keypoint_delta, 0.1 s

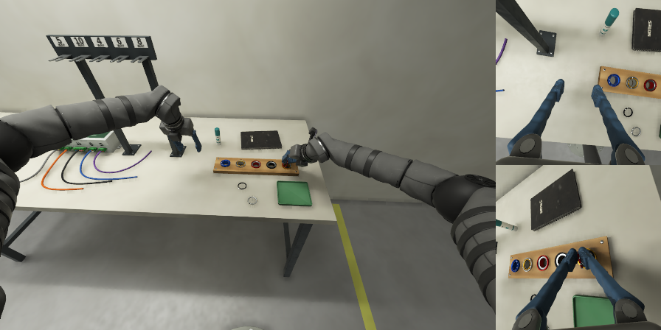R 171 578 642, -29 75 60, 94 34 2, 3. L -235 487 619, 3 92 38, 100 0 -7, 60. Camera 1431, 0 69 73, 100 0 0

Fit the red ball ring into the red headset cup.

R500500500504502500496499500 L500500500
